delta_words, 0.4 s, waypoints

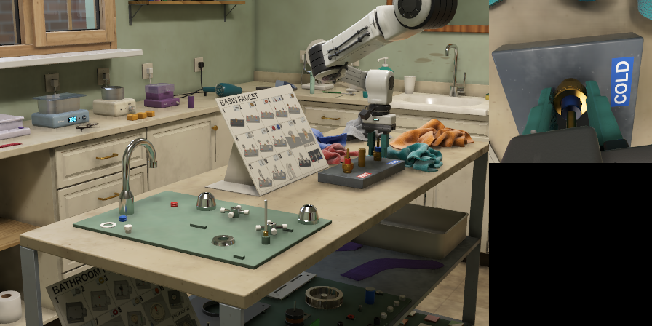R 426 467 2174, 0 100 0, 86 0 -51, 32. Base. Camera 529, 0 23 97, 100 0 0

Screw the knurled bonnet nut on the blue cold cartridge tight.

R up 1 cw 51 close 10 B500499500
